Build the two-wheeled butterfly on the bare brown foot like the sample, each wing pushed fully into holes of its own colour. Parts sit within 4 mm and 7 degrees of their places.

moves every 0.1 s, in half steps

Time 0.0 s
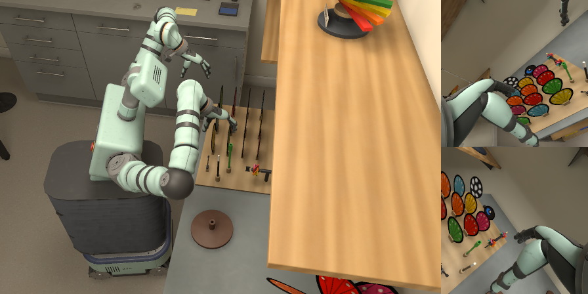C549 R505725468500600500600500509081t513490603i520589604m505590605e476704394 L481718531500600500400500490081t513510603i520411604m505410605e445697599

R497498500 L497498500
hold
Li501500500
L497496500m501500500
Li502500500m502500500
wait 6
Ri501500500
Rm501500500
Ri502500500m502500500
hold
hold
hold
hold
L500500500
L515512503
L533526506
L556542511
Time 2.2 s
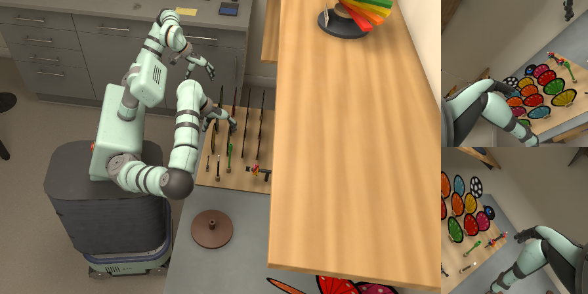C549 R505725467500600500600500509081t513490603i520589604m505590605e476704394 L485721532500600500400500490081t513510603i520411604m505410605e447699599

L571556514
L578562516
R497496500 L579564518
L578564516
L580564515
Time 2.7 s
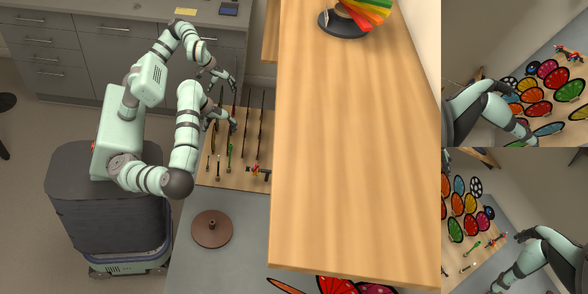C549 R505725468500600500600500509081t513490603i520589604m505590605e475704394 L509740536499600500400499491081t513510603i520411604m505410605e457711602

L578562516
L572558516
L556546511
L538530508
L518512503
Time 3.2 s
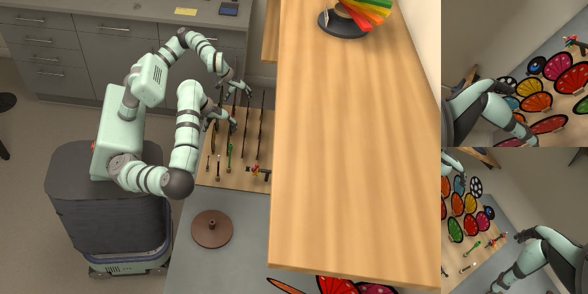C549 R505725468500600500600500509081t513490603i520589604m505590605e475704394 L525753539499600500400499491081t513510603i520411604m505410605e465722602

hold
hold
hold
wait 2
L497496500
L496494498
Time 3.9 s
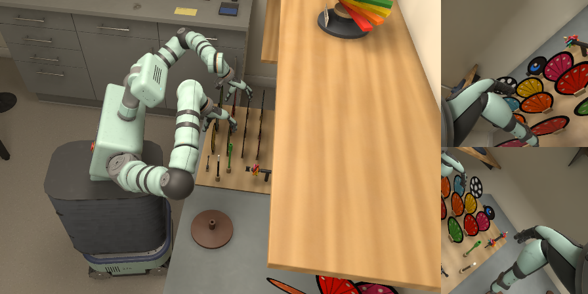C549 R505725468500600500600500509081t513490603i520589604m505590605e475704394 L525753539500600500400500491081t513510603i520411604m505410605e465722602

hold
L497496500
hold
hold
B503497495
B512490482
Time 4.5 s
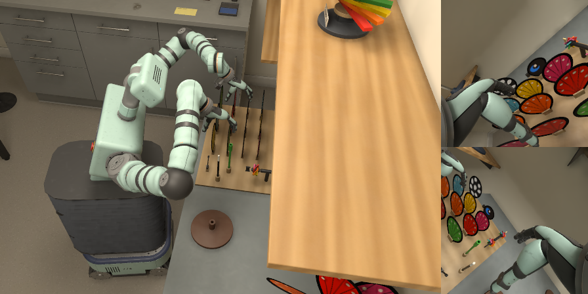C549 R505725466500600500600500508081t513490603i520589604m505590605e475704393 L526753538500600499400500492081t513510603i520411604m505410605e466722601

B524480466
B533471453
B537467447
B536468449
B529474458
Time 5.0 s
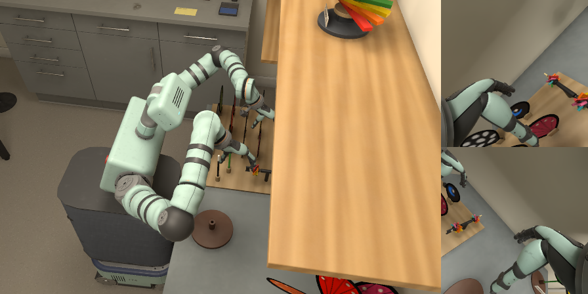C549 R519726432499600501600501492081t513490603i520589604m505590605e476704366 L551754499499600500400499508081t513510603i520411604m505410605e502722572

B518483473
hold
hold
hold
hold
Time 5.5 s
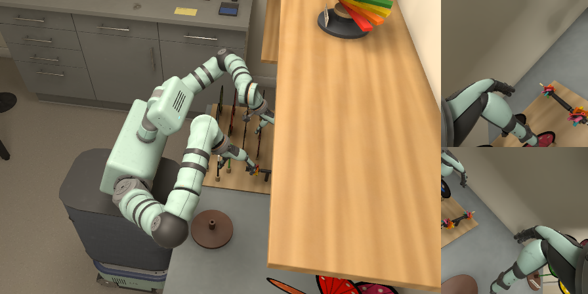C549 R519724424500600500599500487081t513490603i520589604m505590605e475703358 L554752490500600499401500513081t513510603i520411604m505410605e510722564

hold
hold
hold
hold
hold
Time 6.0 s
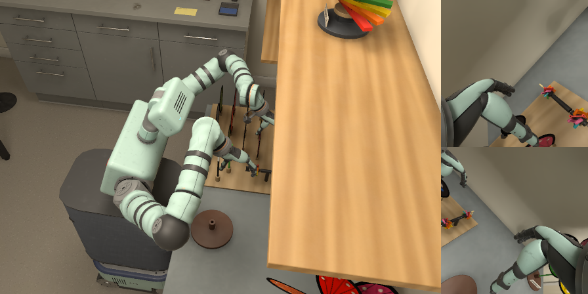C549 R520725423500600500599500487081t513490603i520589604m505590605e475704358 L555753489500600500401500513081t513510603i520411604m505410605e511722563

hold
R499496498 L499496498
R497488500e497492500 L497486500e499492498
R493476501e491478502 L494474499e493480498
R491464502500500497500e486464501 L493464501500500497500e490468498
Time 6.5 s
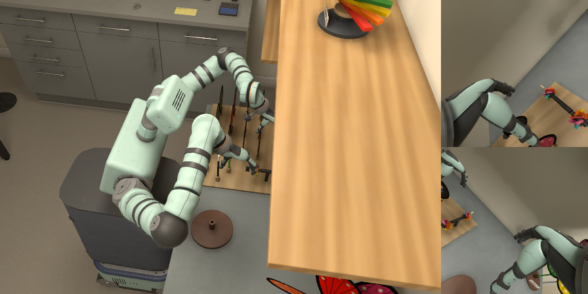C549 R519722423500600500599500487081t513490603i520589604m505590605e473701359 L555749489500600500401500513081t513510603i520411604m505410605e510719563

R493458501e484456503 L493458501e489460496
R494452499e483450504 L494450499e488452495
R497448500e484448506 L497446500e486452493
R500448500e485448507 L498448501e488452495
R500452500e487450506 L498454501e488454495
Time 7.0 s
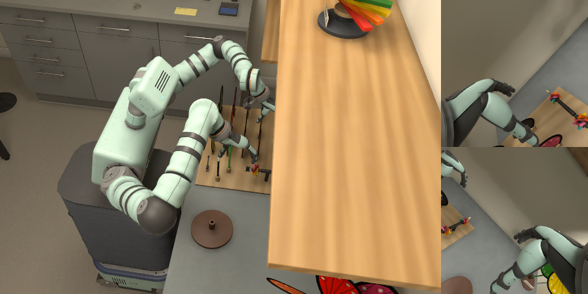C549 R519708424501600500599499487081t513490603i520589604m505590605e468686360 L554735489501600500401501513081t513510603i520411604m505410605e505705562

R497454500e487452506 L499454498e489456493
R497458500499500498500e488454505 L499456498e489458493
R497460500e488456505 L497460500e489460496
R500460500e490458503 L498460501e489462496
R500460500e491458505 L498460501e491462495
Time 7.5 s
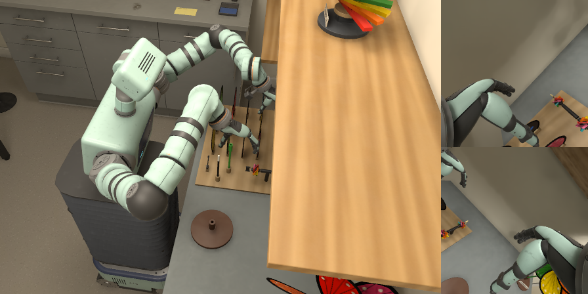C549 R519697423501600500599499487081t513490603i520589604m505590605e464673361 L554724489501600500401501513081t513510603i520411604m505410605e502693561

R498456501e489456506 L500456500e491460495
R497458500e491458505 L497460500e492462494
R499460498e491458505 L497460500e492462494
R500458500e491458505 L499458498e492462494
R500462500e494460505 L500462500e492464494
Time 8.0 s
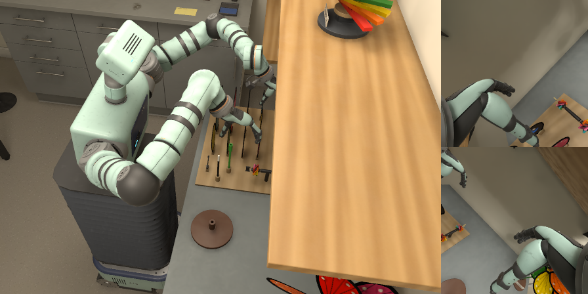C549 R519685423501600500599499487081t513490603i520589604m505590605e460661362 L554713489501600500401501513081t513510603i520411604m505410605e499681559

R498460501e494460505 L498460501e492462494
R497460500501500502500e494460505 L498460501e493464495
R499460498e494460505 L500460500e495464494
R500458500e494458505 L499458498e494464492
R500460500e495458507 L497458500e495464494
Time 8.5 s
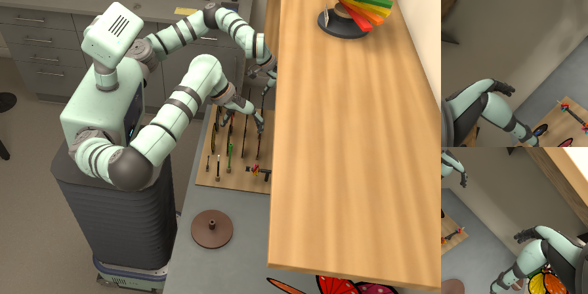C549 R519675423500600500599500487081t513490603i520589604m505590605e458649364 L555702489501600500401501513081t513510603i520411604m505410605e496670558

R500460500e494458505 L497460500e495464494
R500466500e495460504 L500468500498500501500e496468493
R500476500e497466503 L500476500e498474494
R500486500500500500500e500480503 L500486500
hold
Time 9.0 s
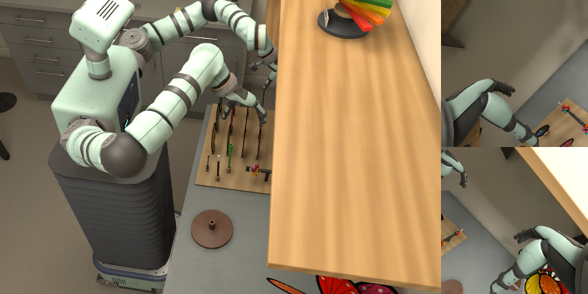C549 R520669423500600500599500487081t513490603i520589604m505590605e456639364 L555697489500600500401500513081t513510603i520411604m505410605e495662557

hold
hold
hold
hold
hold
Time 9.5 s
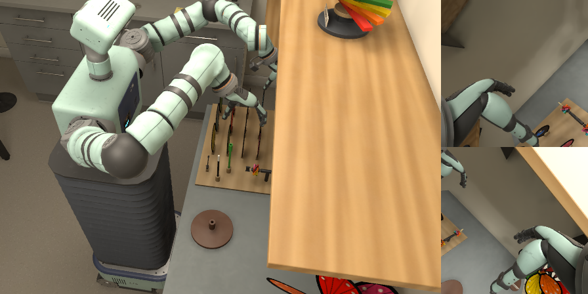C549 R520669423500600500599500487081t513490603i520589604m505590605e456639364 L555697489500600499401500513081t513510603i520411604m505410605e495662557

hold
hold
hold
hold
hold
R495500504501500502500
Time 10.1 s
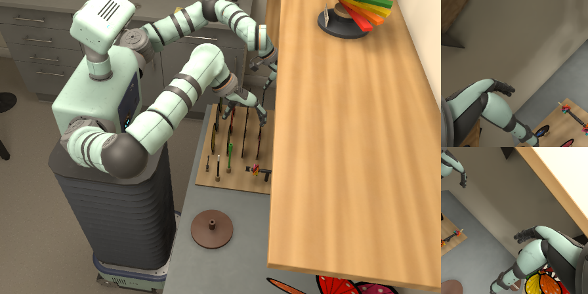C549 R520669423500600500599500487081t513490603i520589604m505590605e456639364 L555697489500600499401500513081t513510603i520411604m505410605e495662557

R492506509508498506500
R490516519516498510500
R486526527523498515500
R481532536533498522500e515526490
R474534544541498528500e515532487
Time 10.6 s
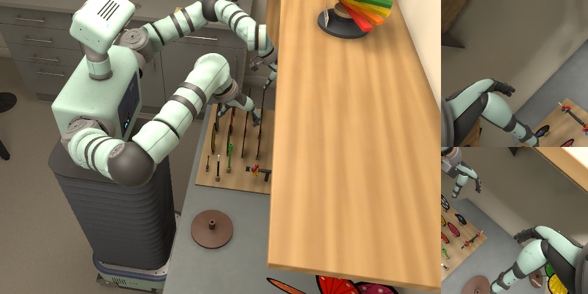C549 R517675430487598518598514490081t513490603i520589604m505590605e459644363 L555697489500600499401500513081t513510603i520411604m505410605e495662557

R466532554549500535500e519542485
R460528559557504541500e522556482
R457516561565508548500e519562479
R456502560571512555500e515566477
R458484553576516564500e512572477
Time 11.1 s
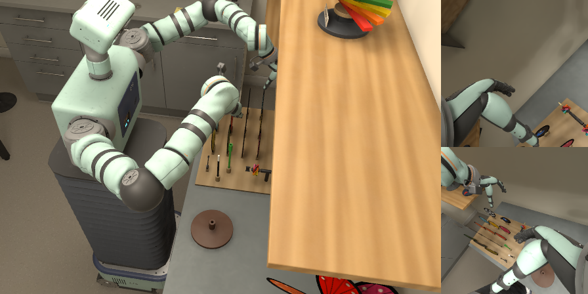C549 R504680450454553571580559508081t513490603i520589604m505590605e463658358 L555697489500600499401500513081t513510603i520411604m505410605e495662557

R466464541581522576500e508582475
R482446522584528586500e499588470
R503434500585530594500
R525432474585532601500
R548438445586534611500
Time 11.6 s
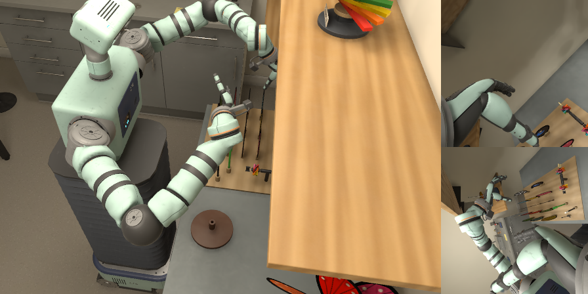C549 R506661450478450584521582554081t513490603i520589604m505590605e462681350 L555697489500600499401500513081t513510603i520411604m505410605e495662557

R570456414586532618500
R585482389587530622500e450592474
R591516368587526628500
R588554355588522629500
R573590352588520627500
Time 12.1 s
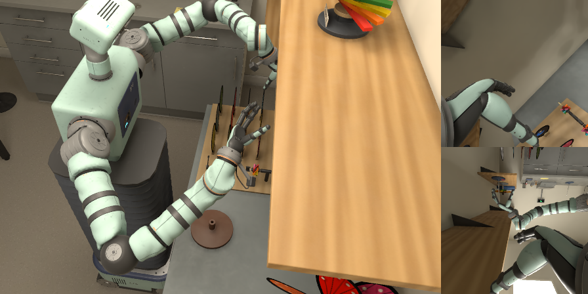C549 R533665414576439521479508597081t513490603i520589604m505590605e447705343 L555697489500600499401500513081t513510603i520411604m505410605e495662557

R550622356589516624500
R525644366588514620500
R497654383587514615500
R468656402584512609500e409540497
R442650420581512602500e408534501
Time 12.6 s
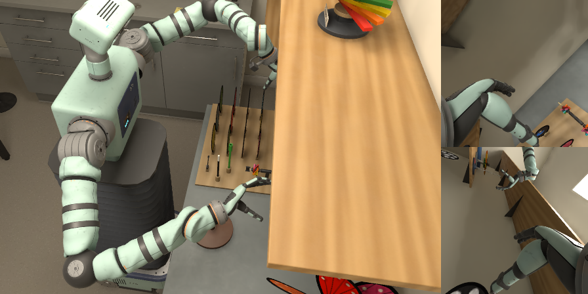C549 R534709381592538500528433568081t513490603i520589604m505590605e422718340 L555696489500600499401500513081t513510603i520411604m505410605e495662557

R422638440576510593500e411528505
R409620456571510587500e415520507
R401596470565508579500e421508508
R398574480560506570500e425498507
R400554489555504561500e431492507
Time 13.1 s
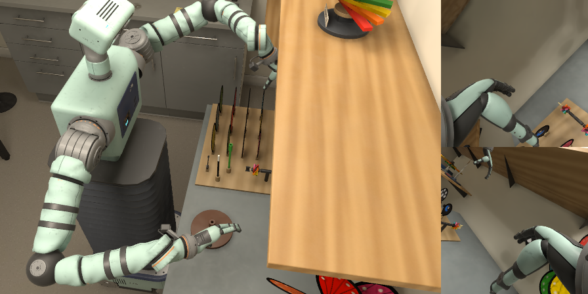C549 R507739372545582536581446522081t513490603i520589604m505590605e399722341 L555697489500600499401500513081t513510603i520411604m505410605e495662557

R407536496549502553500e441488507
R418520500542500545500e448486506
R429512504535500536500e457488507
R441504504528500528500e465488505
R456498503523500522500e474488503
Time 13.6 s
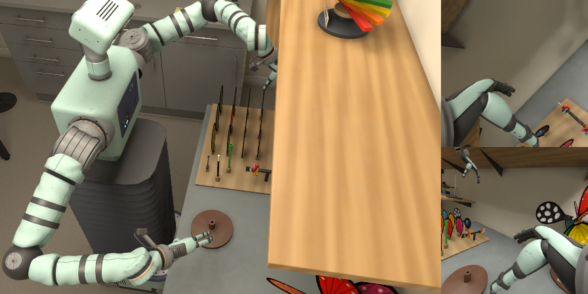C549 R486743373517575564596472506081t513490603i520589604m505590605e385719344 L555697489500600500401500513081t513510603i520411604m505410605e495662557

R468498503515500516500e484492503
R481496502508500509500
hold
hold
hold
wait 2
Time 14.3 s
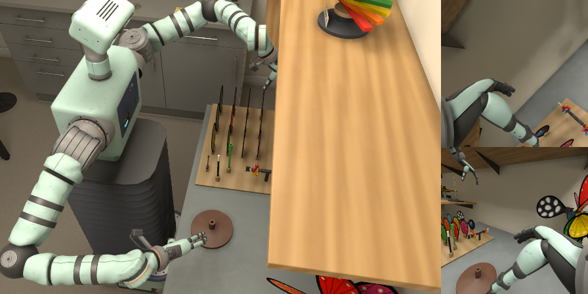C549 R483743373513572568597478505081t513490603i520589604m505590605e382718344 L555697489500600500401500513081t513510603i520411604m505410605e495662557

R497494503
R495494504
hold
hold
R500496503
Rt500502501i500495501m500497500 L494500502t500498501i500505501m500503500
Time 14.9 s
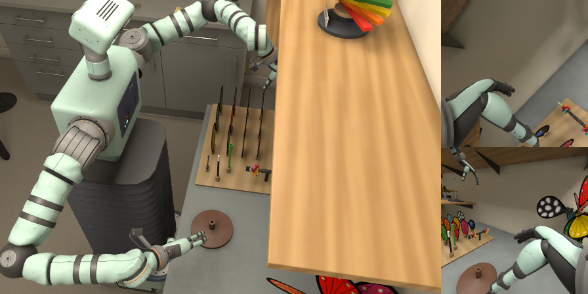C549 R483743374513572568597478505081t513490603i520589604m505590605e382717344 L555696489500600500401500513081t513510603i520411604m505410605e495662557

Rt500508501i500489501m500492500 L482512500t500492501i500511501m500508500
Rt500512501i500486501m500488500 L466526499t500488501i500514501m500512500
Rt500512501i500488500m500488500 L448540496t500489501i500512500m500512500
Ri500489500m500488500 L431554495501500502500t500491500i500511500m500512500
Rt500505499i500489500m500488500 L425560494t500495499i500509500m500512500
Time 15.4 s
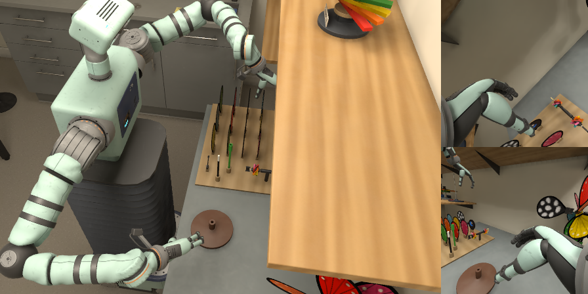C549 R483743374513572568597478505057t513503606i520571606m505575605e382717344 L544706487500600500401500513057t513497606i520429606m505425605e494664561

Rt500503498i500489500m500488500 L424562492t500497498i500504500m500505500
Rt500507499i500495500m500488500 L423564491t500492499i500503500m500505500
Rt500510500i500494500m500495500 L426564491t500495500i500504499m500504499
Rt500511500m500495500 L432564493t501475496i499514497m500514496
Rt500504499i500496499m500497499 L442566496t500497500i500499500m500501500
